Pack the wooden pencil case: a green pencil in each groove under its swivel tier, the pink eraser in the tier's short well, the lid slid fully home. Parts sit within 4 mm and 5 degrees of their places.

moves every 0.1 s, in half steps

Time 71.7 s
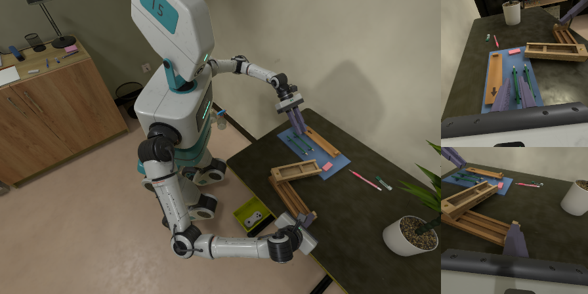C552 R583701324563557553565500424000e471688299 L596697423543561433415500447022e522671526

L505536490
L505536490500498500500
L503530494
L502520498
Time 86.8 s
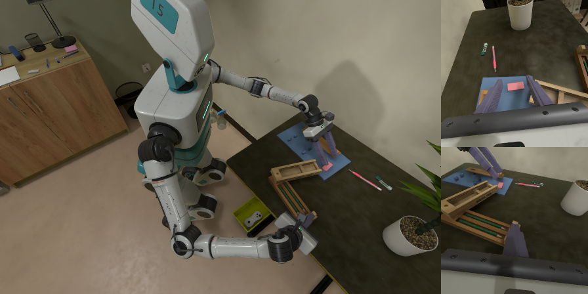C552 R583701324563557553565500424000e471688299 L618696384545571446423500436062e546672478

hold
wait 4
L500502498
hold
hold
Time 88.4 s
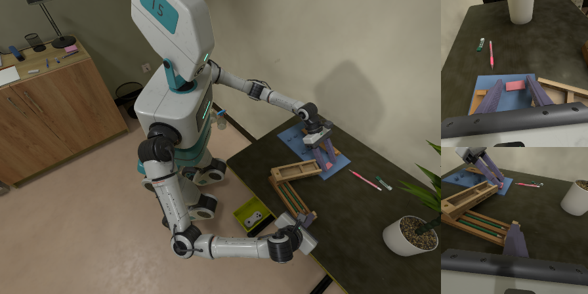C552 R583701324563557553565500424000e471688299 L620705382545571446423500436062e544675476

L502514500
hold
L500502500
L500500500500500500484
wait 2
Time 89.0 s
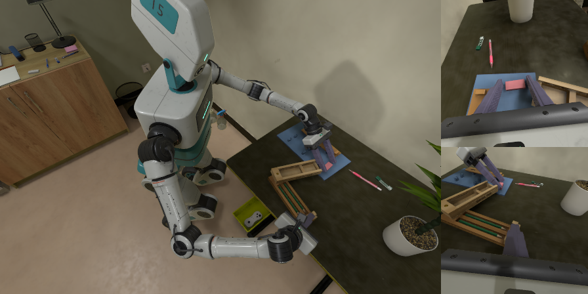C552 R583701324563557553565500424000e471688299 L620707382545571446423500436062e544676476

hold
hold
hold
hold
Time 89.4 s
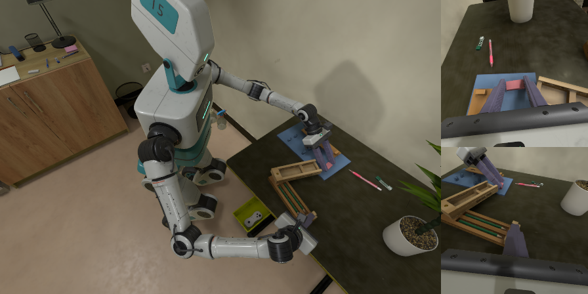C552 R583701324563557553565500424000e471688299 L620707382545571446423500436047e544676476

hold
hold
L498486498
L496472498
L490456497500502500500
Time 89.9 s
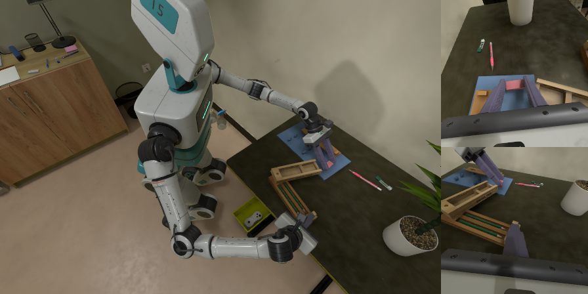C552 R583701324563557553565500424000e471688299 L619702382545571446423500436047e544675476

L482452496500506500500
L469460493500516500500
L457476492500524500500
L451490488500530500500
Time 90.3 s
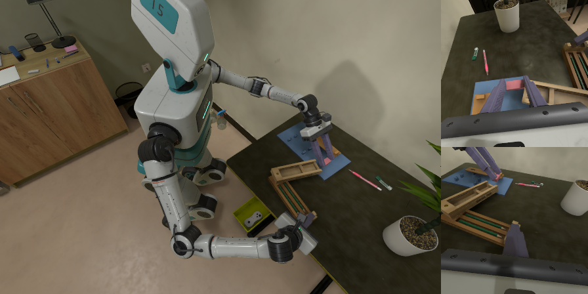C552 R583701324563557553565500424000e471688299 L611695380538571440415500447047e546672478

L447498488500532500500
L447502488500534500500
L449502488500534502500
L457502490500528502500
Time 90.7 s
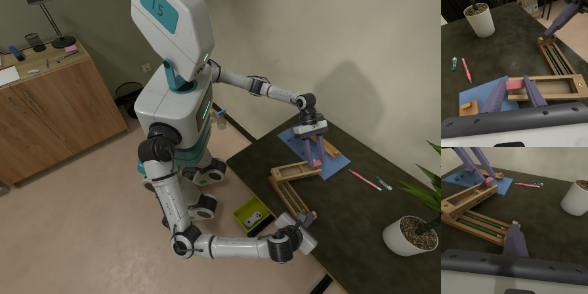C552 R583701324563557553565500424000e471688299 L600695378522571433405500469047e545673481

L467502495500522500500
L482502498500512500500
hold
hold
hold
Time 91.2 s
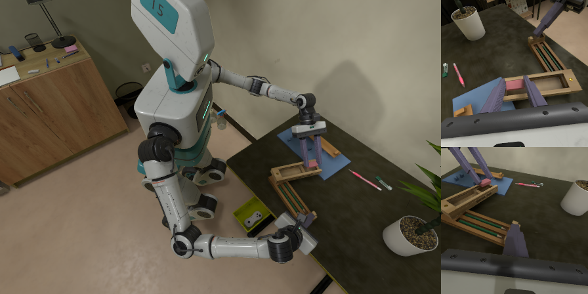C552 R583701324563557553565500424000e471688299 L597695377517571431403500477047e545673481

hold
hold
hold
L502500500
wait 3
L500508500
L498516500
L498522500
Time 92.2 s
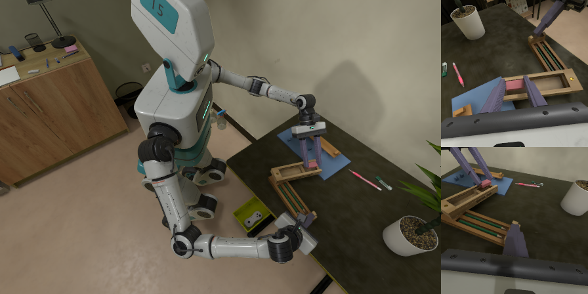C552 R583701324563557553565500424000e471688299 L597697377517571431403500477047e545674481

L500522500
L500518500
L500512500500500500511
L502506500
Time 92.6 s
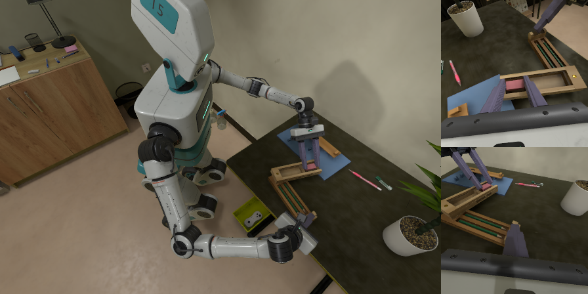C552 R583701324563557553565500424000e471688299 L596700377517571431403500477047e544675482

hold
hold
hold
hold
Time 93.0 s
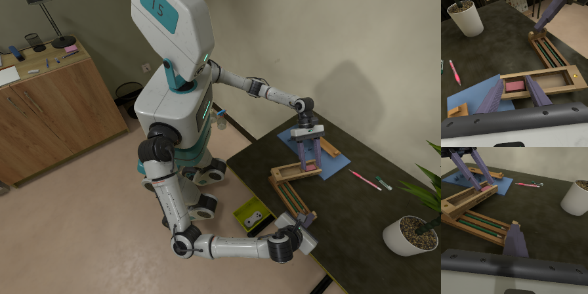C552 R583701324563557553565500424000e471688299 L597700377517571431403500477058e544675482

L498488502
L493476509498500500462
L482474528492498499500
L471482543488496497500
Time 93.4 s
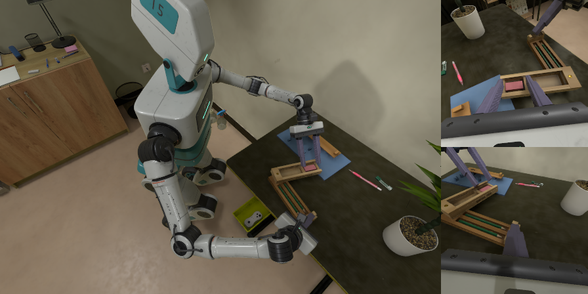C552 R583701324563557553565500424000e471688299 L596697379517570430403500476058e543676486

L468500549486496495500
L471518543488496497500
L482532524492498499500
L494536504
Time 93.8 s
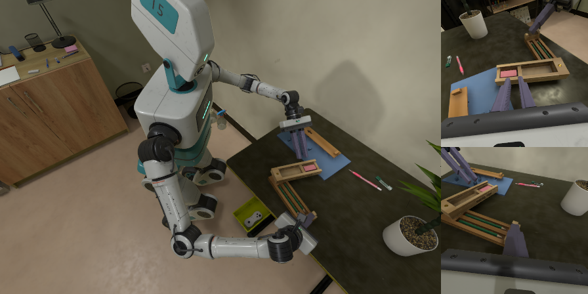C552 R583701324563557553565500424000e471688299 L589699388522562424404501473020e535682499

L503530494
L511518487
L517510483
L522504476
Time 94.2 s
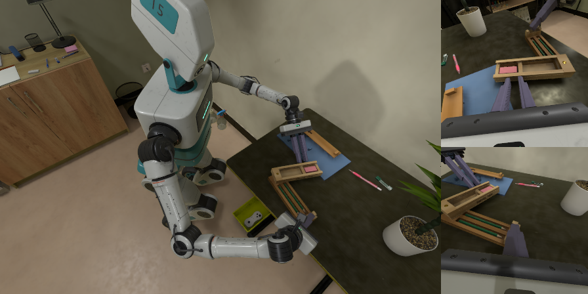C552 R583701324563557553565500424000e471688299 L591704386521562424404500473020e535683496

L525500464
L526500454
L519500444
L513500441
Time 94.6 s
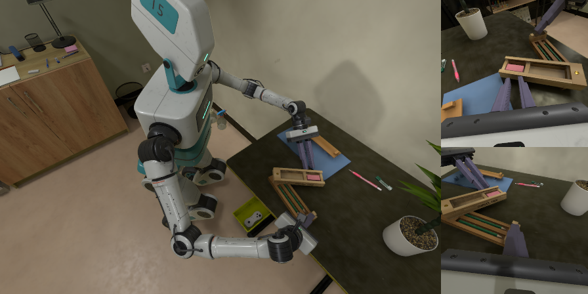C552 R583701324563557553565500424000e471688299 L596704376521562424404500473020e539682486

L505500439e507500443
L497500438
L489500439
L485500439
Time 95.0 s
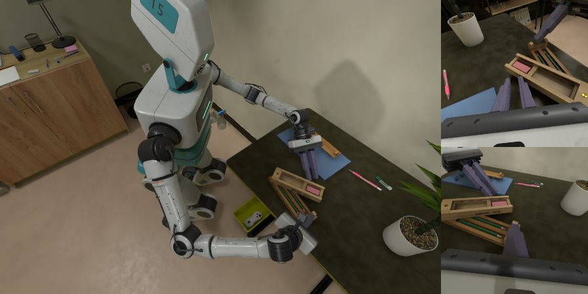C552 R583701324563557553565500424000e471687299 L595703363521562424404500473020e541681474

L479500444
L475500446
L476500452
L474500458
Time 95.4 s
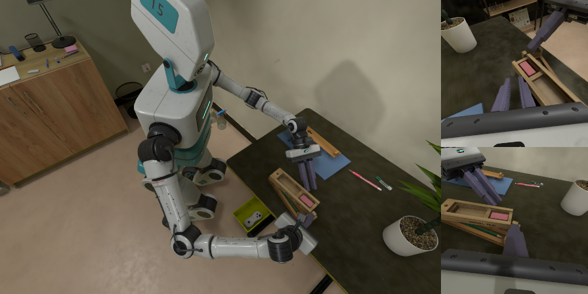C552 R583701324563557553565500424000e471687299 L590703351521562424404501473020e541681466

L479500470
L484500477
L487500483
L491502489
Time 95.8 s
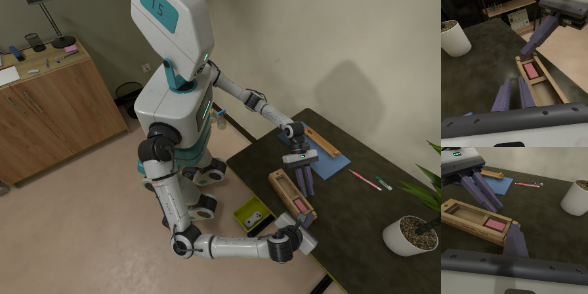C552 R583701324563557553565500424000e471687299 L587703346521562424404501473020e540681462

hold
hold
R498496498 L502486502
R500484502 L506470505
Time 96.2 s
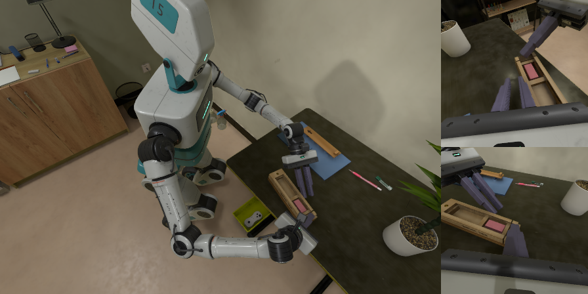C552 R583701324562557553565500424000e471687299 L586703345521562424404501473020e540681462

R509470513 L499460516498500500500
R520466528500500500523 L484464529498502500480
R537476553500502500500 L460476548496504500500
R548490572498504500500e549506532 L439490561494506499500
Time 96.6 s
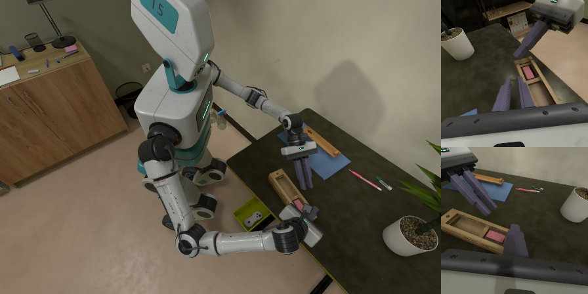C552 R587695330562558553565500424000e477686300 L582695351521560423403500474007e541681468

R555496586498504500500e556510541 L427498568494506499500
R558498589500504500500 L422500569494506499500
R558500589500506502500 L420502569492506499500
R560500589498506500500 L424502569492506501500
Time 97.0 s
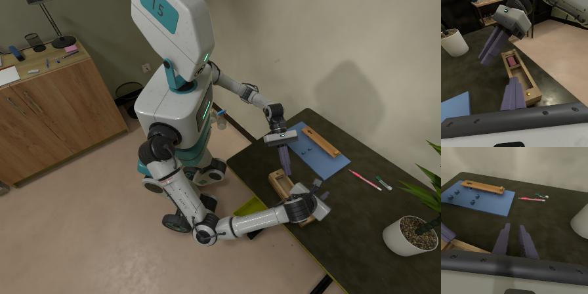C552 R600694349563559551562501422023e489686309 L566695367519556419402501478000e534688487

R560502589498506500500 L437502558494506501500
R558502587 L451502542496506500500
R558502587500504500500e554490564 L472500522
R560502589500506500500e554486570 L491500507
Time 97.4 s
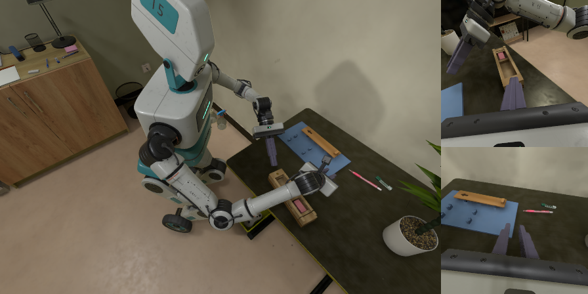C552 R611694366564559548560500420023e502684322 L556695376516553417402500481000e528690499

R560502589500506500500e552480570
R558500587500506500500e550472572
R558500587498506500500e546466574
R555502584498504500500e545460577
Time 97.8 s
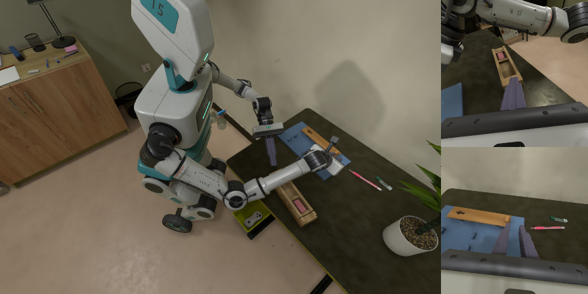C552 R626695389566560545556500417023e513678338 L555695376516553417402500481000e528690499

R548502570500504500500
R537502553500504500500
R518502529
hold
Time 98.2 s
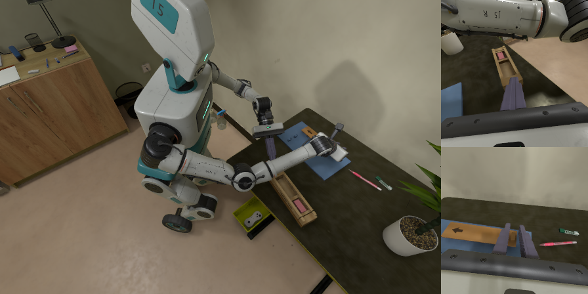C552 R634695401567561543555500416023e519671349 L555695376516553417402500481000e528690499

L500500500
hold
R500502500
R502510500
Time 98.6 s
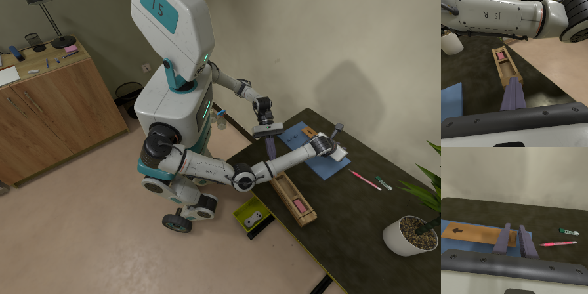C552 R634695400567560543555500416023e518671349 L555695376516553417402500481000e528690499

R502520500
R500528500
R500530500
R500522500
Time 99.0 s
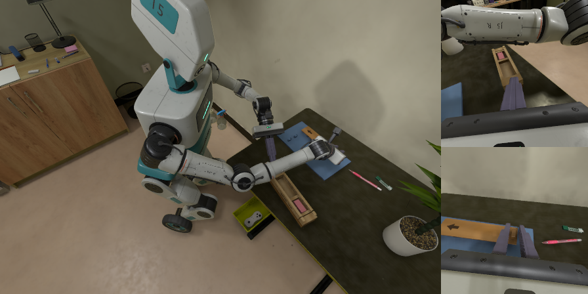C552 R634701400567560543555500416023e518673350 L555695376516553417402500481000e528690499

R500516500
hold
hold
hold
R500500500500502500477
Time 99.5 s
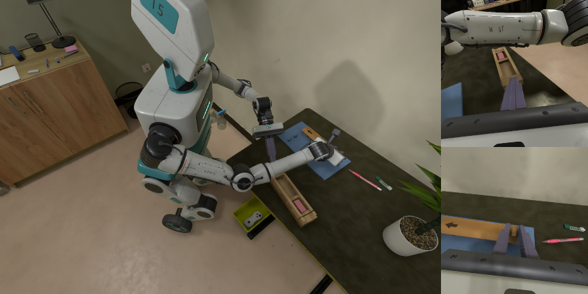C552 R634702400567560543555500416023e518673350 L555695376516553417402500481000e528690499

hold
R500500500500500500500
hold
hold
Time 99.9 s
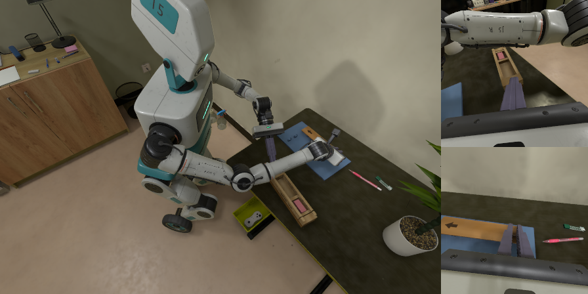C552 R634702400567560543554500416010e517673350 L555695376516553417402500481000e528690499

hold
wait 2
R500490496
R497478488
R494466472
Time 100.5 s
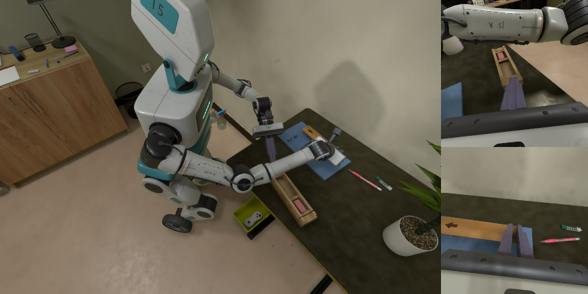C552 R633699399567560543554500416010e517673349 L555695376516553417402500481000e528690499

R490462455
R486470435
R481482419500502500500
R480494405
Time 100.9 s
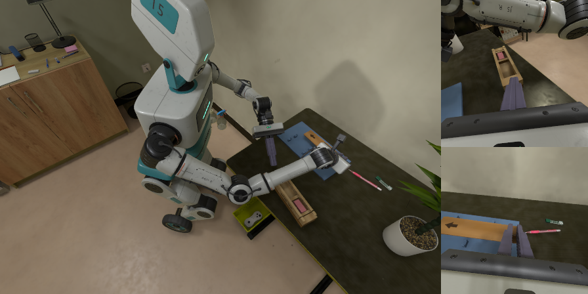C552 R630694383568560542553499415010e515674339 L555695376516553417402500481000e528690499

R478500402502502500500e475518444
R477500400500502502500e472516450
R477502400500504500500
R479502399500504500500
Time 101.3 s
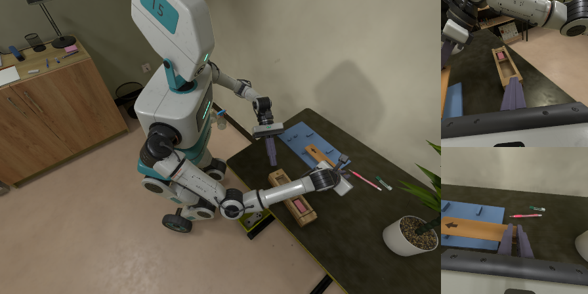C552 R625694361569560541551500414010e509678327 L555695376516553417402500481000e528690499

R479504397
R477500398500502500500
R477502398500504500500
R477502400
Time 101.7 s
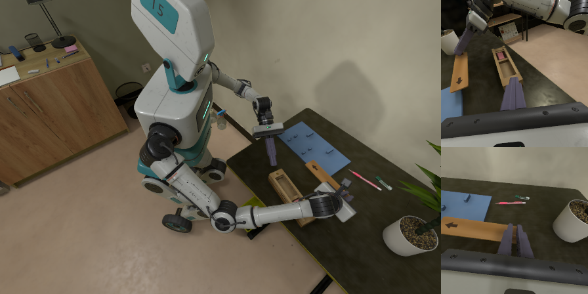C552 R620694339570560539549500413010e503678316 L555695376516553417402500481000e528690499

R477502400500504502500e479494468
R479502397
R479502397500504500500
R479500397
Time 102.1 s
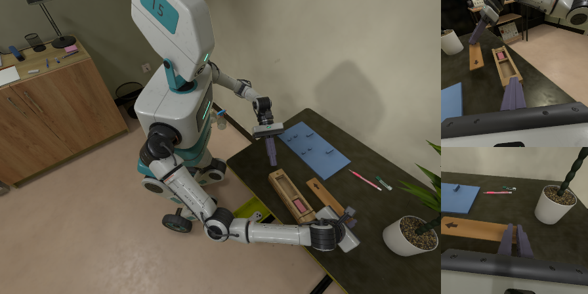C552 R615695316570560538547500412010e498675308 L555695376516553417402500481000e528690499

R477502400500504500500
R477502400
R477502398498504500500
R479500397498504500500
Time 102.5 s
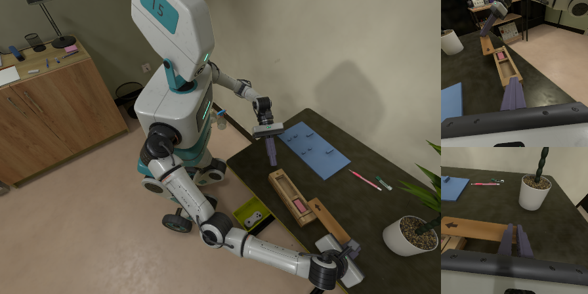C552 R610695294571560536545500411010e496670303 L555695376516553417402500481000e528690499

R480500403500504500500
R483502419
R487502439498504500500
R493502466
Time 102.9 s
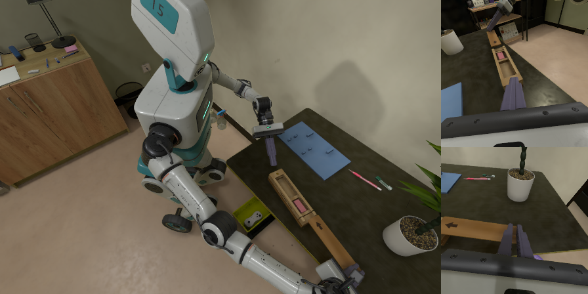C552 R607695278572560535544500410010e498660300 L555695376516553417402500481000e528690499

hold
R500500500500500502500
hold
hold
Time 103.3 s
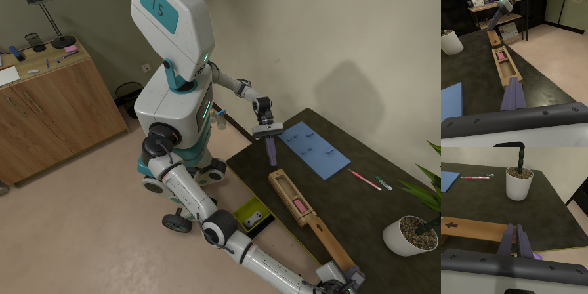C552 R607695278572561534543500410010e499658300 L555695376516553417402500481000e528690499

R498506502 L500514500
R496510504 L500528500
R497514506500500498500 L502540500
R497514506 L502542498
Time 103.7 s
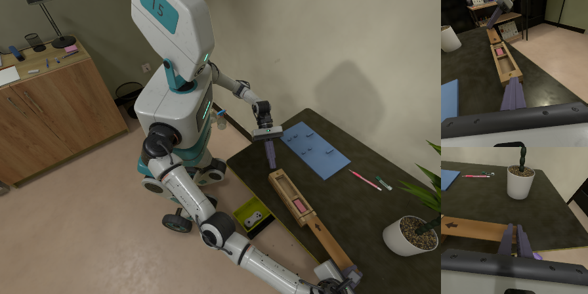C552 R606698279572560534544499410010e497661300 L555701376516553417402500481000e526692500

R497512506 L502534496
R495508506 L502522496
R495504508
R495502510 L500502498
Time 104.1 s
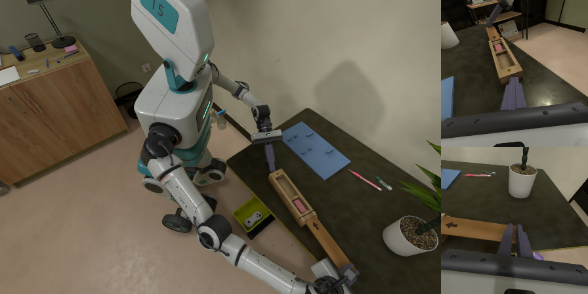C552 R605699281572560534543500410010e495665299 L556705375516553417402500481000e524693500

R493500515e488522501
R492500519e486526501
R492502523
R490502525 L502500500
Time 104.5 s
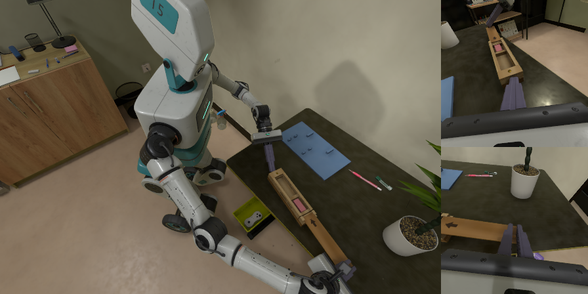C552 R603699283572560534543499410010e492670299 L556705375516553417402500481000e524693500

R488502527
R488502529502498502500
R490504527
R492502523
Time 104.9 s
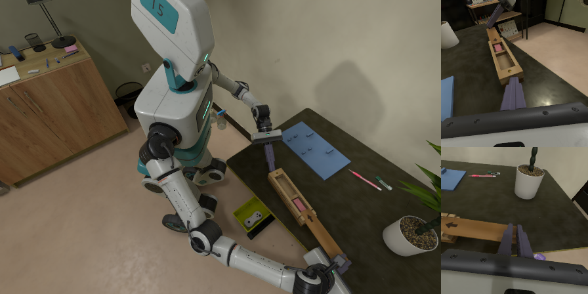C552 R601699288572560534543499410010e488674298 L556705376516553417402500481000e524693500

hold
hold
hold
R494502521
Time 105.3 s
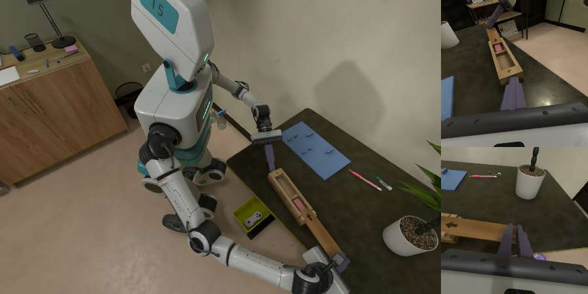C552 R601699288572560534543499410010e487675298 L556705376516553417402500481000e524693500

R487502535
R480502548
R475502556
R473502562
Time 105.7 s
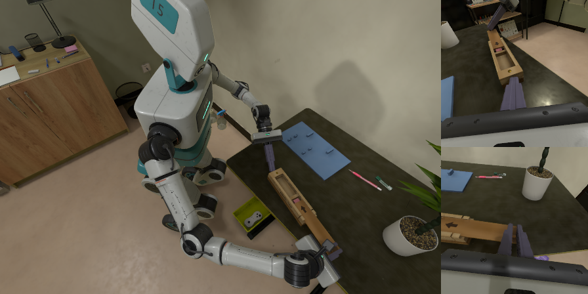C552 R597699297573560533542499409010e480680297 L556705376516553417402500481000e524693500

R473502564
R471502565502496502500
R472502567e474524506
R472502567
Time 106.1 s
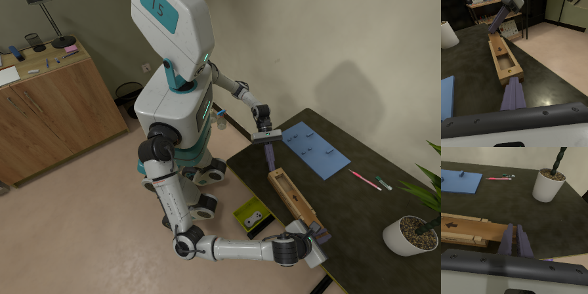C552 R591699309572560533543499410010e474684297 L556705376516553417402500481000e524693500

R474502566
R473502562
R475502558502496500500
R480502550
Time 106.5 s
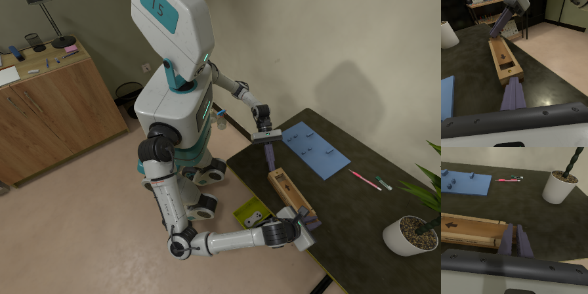C552 R586699320572560534543499410010e468688298 L556705376516553417402500481000e524693500

R483502542
R487502533
R488500529
R490500525
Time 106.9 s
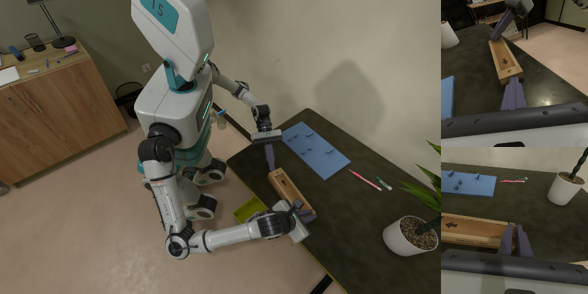C552 R584699326572560534543499410010e466689298 L556705376516553417402500481000e524693500

R492500521
hold
hold
hold
R497502512502498502514 L500498498
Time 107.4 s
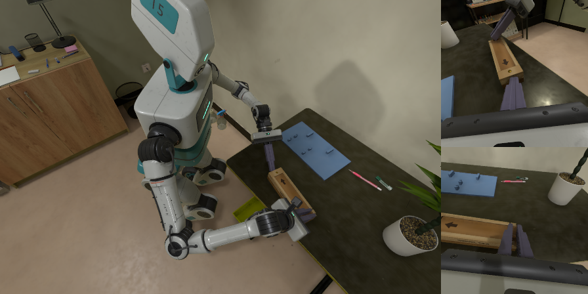C552 R583699326572560534543498410010e466689298 L556705376516553417402500481000e524693500

L498496502
R499490508 L498488504
R498474498 L497474506
R493456489500498502500 L495458512
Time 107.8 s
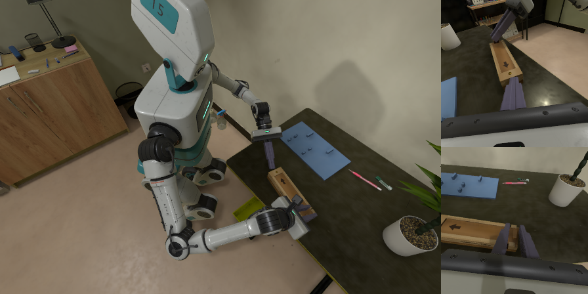C552 R582695327572561535544500410024e467688298 L555702378516553417402500481000e525692501

R487440485498498504540 L494450521500500500540
R474428482499500506540e512468479 L493440537500500500540
R464422481497500506540e510464477 L488432551500500500540
R467432485497500506525 L487426561500500500540
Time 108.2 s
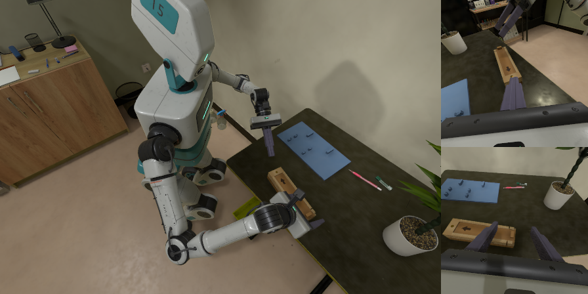C552 R576680323569564533544499410090e469681293 L553688386516553417402500481001e527687507

R475448486499500506500 L487428565500500500540
R485470493 L489440557502502500540
L492454543502502500540
L496474522500500502537
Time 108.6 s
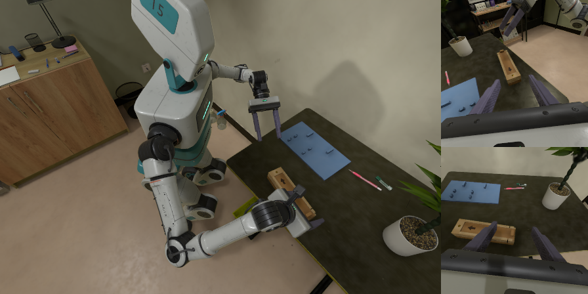C552 R574674322568566533544500410090e470677291 L551676398516554417402501481084e527678517

L499492508
hold
hold
hold
